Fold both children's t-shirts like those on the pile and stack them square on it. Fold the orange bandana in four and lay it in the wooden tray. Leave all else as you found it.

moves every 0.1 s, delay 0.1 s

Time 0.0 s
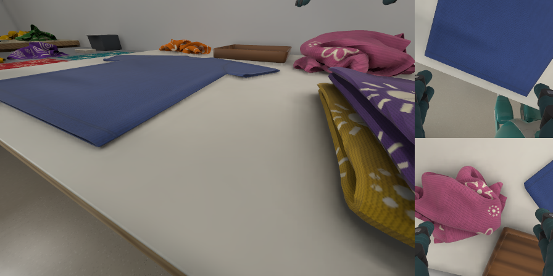C536 R565487341500600500401500513126t500425646i512574647m488574647e609440282 L448478302499600500599501489126t500575645i512426647m488426647e378434278 E506536

hold
R500497500 L500498500
R500492500e500497500 L500492500e500499503
R500484500501500500500e499492500 L500485500501500500500e501496504
R500479500e498487499 L500480500e501492504
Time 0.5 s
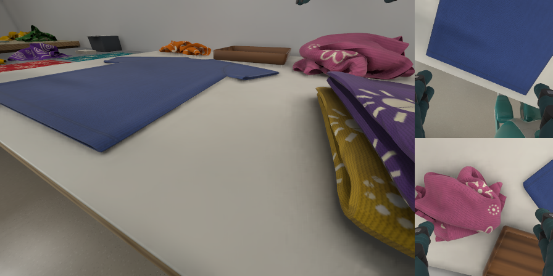C536 R565486341500600501401500512126t500425646i512574647m488574647e609441282 L448477302499600501599501489126t500575645i512426647m488426647e378436279 E506536

R500475499e497484499 L500475499e502489504
R500475500e497481498 L500476499e502486502
R500479500e497483498 L500480499e502486501
R500483500501500500500e498484498 L500484500501500500500e501486500
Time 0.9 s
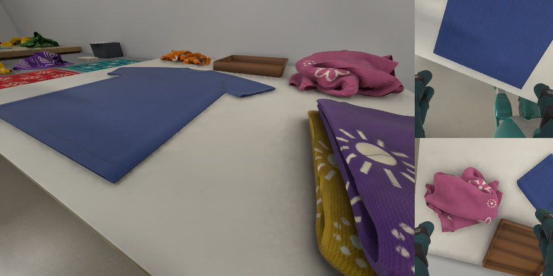C536 R565484340500600501401500513126t500425646i512574647m488574647e608442280 L448475300500600501599501489126t500575645i512426647m488426647e379440279 E506536

R500480500e497481497 L500481500e501484499
R499477499e496477496 L500478499e501481498
R499477499e495476496 L500478499e501480498
R500478500e494477495 L500479500e502481497
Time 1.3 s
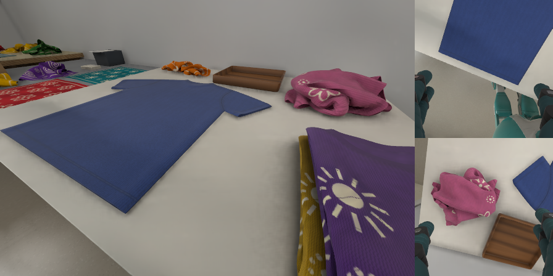C536 R565485338500600502401500513126t500425646i512574647m488574647e606444277 L447476299500600502599501489126t500575645i512426647m488426647e379443277 E506536

R500479500e493477494 L500479500501500500500e502481496
R500478500501500500500e492475493 L500479500e502480494
R500479499e490475492 L499479499e503480494
R500480500e488476492 L499479500e504482493
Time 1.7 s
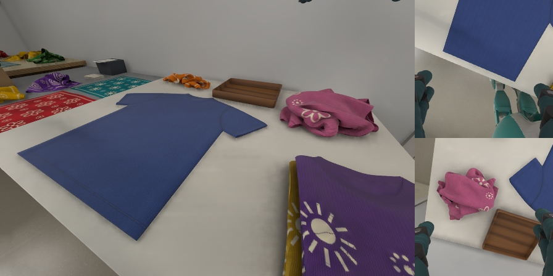C536 R565487337500600503401500513126t500425646i512574647m488574647e603446273 L447479297500600503599501489126t500575645i512426647m488426647e380447274 E506536

R500486501499500500500e485480492 L500484501499500500500e505486493
R500495501e482485493 L500492501498500501500e505490493
R500502502498500500500e485493495 L500499502498500501500e505498496
R501507501 L500504502e503504500
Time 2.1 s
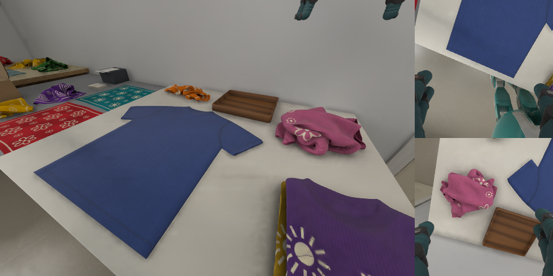C536 R565494336500600502401500513126t500425646i512574647m488574647e596449269 L447485296499600502599501489126t500575645i512426647m488426647e382453270 E506536

R501508501
hold
hold
hold
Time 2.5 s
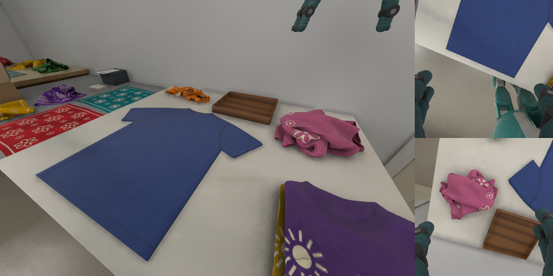C536 R565497337500600500401500513126t500425646i512574647m488574647e594451269 L447488297499600500599501489126t500575645i512426647m488426647e383455270 E506536

E492504
E468515
E435531
E404545
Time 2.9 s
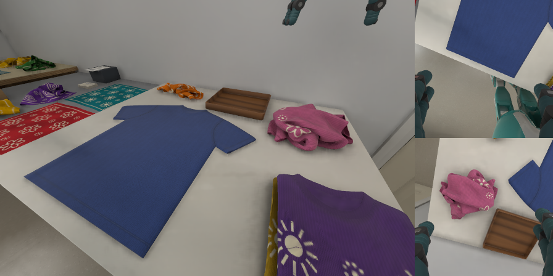C538 R557496341500600500400500505126t500425646i512574647m488574647e591450276 L442487293499600500600501496126t500575645i512426647m488426647e380454261 E502538

E386554
E386554
E404545
E437530
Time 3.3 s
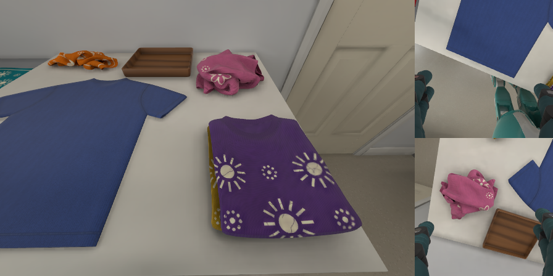C551 R498491357500600500409500459126t500425646i512574647m488574647e559445314 L418482262499600500591501542126t500575645i512426647m488426647e377449205 E475551

hold
hold
hold
hold
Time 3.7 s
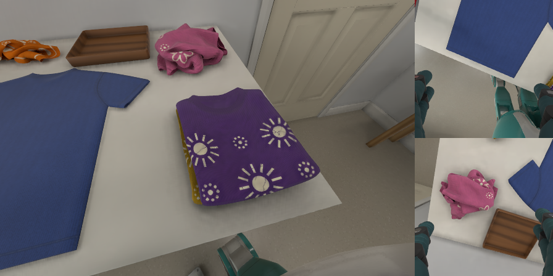C555 R478490356500600500416500445126t500425646i512574647m488574647e544443324 L414480250499600500583501556126t500575645i512426647m488426647e383448187 E466555

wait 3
B500501499
B500504498
B500508496
B500512494
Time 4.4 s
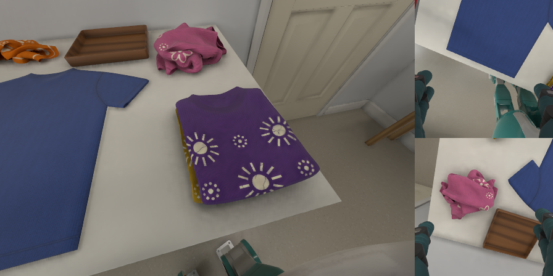C555 R478490356499600500416500445126t500425646i512574647m488574647e544443323 L414480249499600500583501556126t500575645i512426647m488426647e383447186 E466555

B500515492
B500518490
B501521488
B501524487
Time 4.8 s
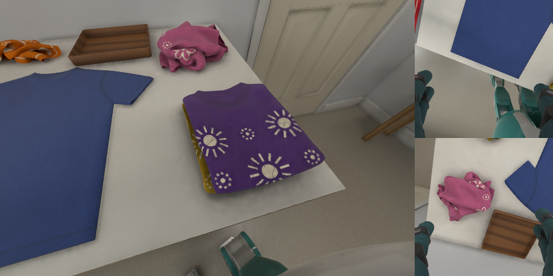C555 R478490356499600500416500445126t500425646i512574647m488574647e545443324 L414480249499600500583501556126t500575645i512426647m488426647e384447187 E466555

B501526486
B500529484
B500531483
B501533482
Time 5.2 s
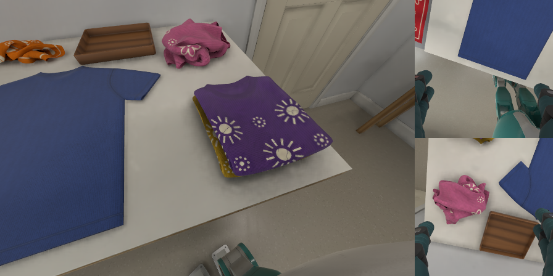C555 R478489356499600500416500445126t500425646i512574647m488574647e544443324 L414480249499600500583501556126t500575645i512426647m488426647e383447187 E466555

B501534481
B501536480
B501537479
B501538479
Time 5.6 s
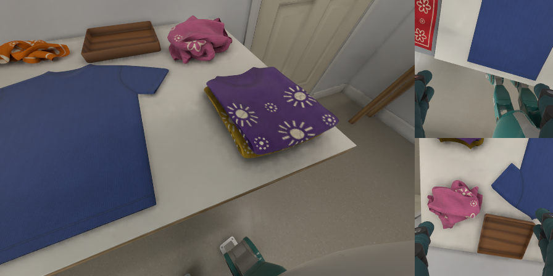C555 R478490356499600500416500445126t500425646i512574647m488574647e545443325 L414480249499600500583501556126t500575645i512426647m488426647e385447187 E466555

B501538479
B501538479
B501538479
R500500500 B501537480
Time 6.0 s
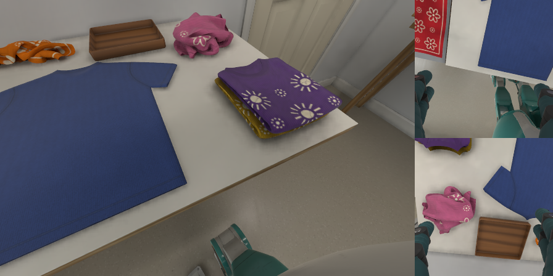C555 R478489356499600500416500445126t500425646i512574647m488574647e544443324 L414480249499600500583501556126t500575645i512426647m488426647e383447187 E466555

B501536480
B501535481
B501533482
B501532483
